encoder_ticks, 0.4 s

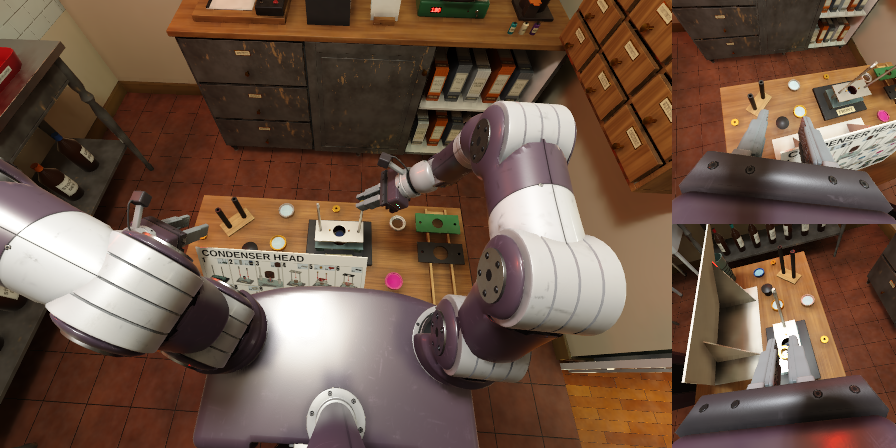R joints 3 13 61 82 68 50 32, 406 -45 276, 3 71 -70, 100 -4 0, 16. L joints 68 3 47 119 78 45 16, 295 352 316, 64 -26 -72, -39 -92 -1, 44. Torso joints 837. Base. Head 3 63. Camera 5 4 933, 45 2 -89, 5 -100 0
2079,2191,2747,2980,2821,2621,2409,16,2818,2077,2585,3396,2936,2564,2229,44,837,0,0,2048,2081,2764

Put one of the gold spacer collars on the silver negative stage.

2078,2200,2753,2973,2828,2618,2400,0,2819,2077,2585,3396,2936,2564,2229,44,837,0,0,2048,2081,2763
